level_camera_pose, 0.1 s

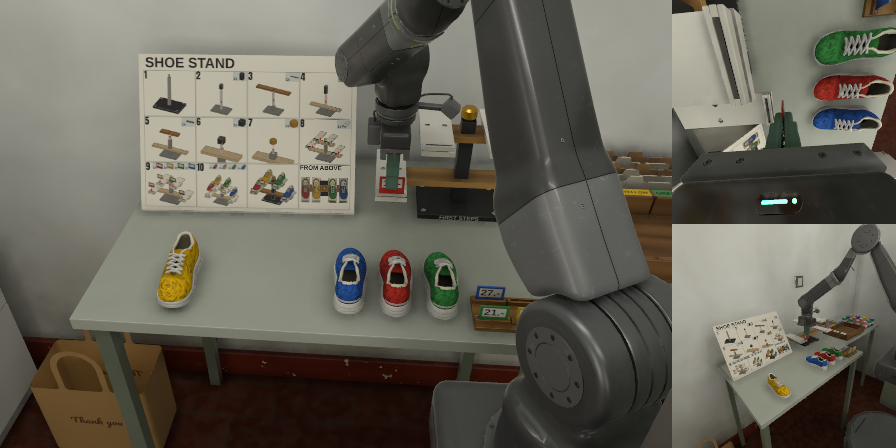R 98 560 883, 0 100 0, -7 0 -100, 2. Base. Camera 687, 0 60 80, 100 0 0
R524640471500600500493500400002 B500500500

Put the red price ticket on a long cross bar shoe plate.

R525640472502600500493500400000
